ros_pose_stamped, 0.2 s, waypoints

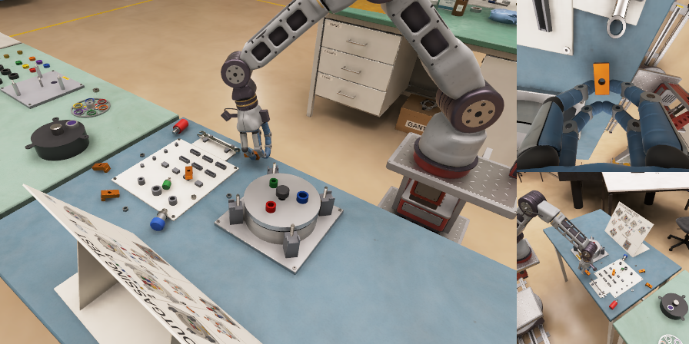R 609 -428 47, -6 27 -96, -97 -25 0, 14, tips 18 -15 146, 18 15 145, -18 4 146, -18 -6 146. Base. Camera 1280 47 665, -62 -45 -64, -60 80 2
pose: {position: {x: 0.6085, y: -0.4285, z: 0.0469}, orientation: {x: -0.781, y: 0.608, z: 0.110, w: 0.089}}
gripper: {position: 0.0142}
thumb: {thumb_x: 0.0183, thumb_y: -0.0155, thumb_z: 0.1459}
index: {index_x: 0.0184, index_y: 0.0147, index_z: 0.1455}
middle: {middle_x: -0.0184, middle_y: 0.0040, middle_z: 0.1460}
ring: {ring_x: -0.0184, ring_y: -0.0062, ring_z: 0.1457}
base: {forward: 0.0000, left: 0.0000, turn_left: 0.000}

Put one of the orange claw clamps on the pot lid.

pose: {position: {x: 0.6102, y: -0.4189, z: 0.0818}, orientation: {x: -0.871, y: 0.476, z: 0.105, w: 0.058}}
gripper: {position: 0.0000}
thumb: {thumb_x: 0.0183, thumb_y: -0.0003, thumb_z: 0.1394}
index: {index_x: 0.0184, index_y: -0.0076, index_z: 0.1351}
middle: {middle_x: -0.0184, middle_y: -0.0194, middle_z: 0.1322}
ring: {ring_x: -0.0184, ring_y: 0.0159, ring_z: 0.1330}
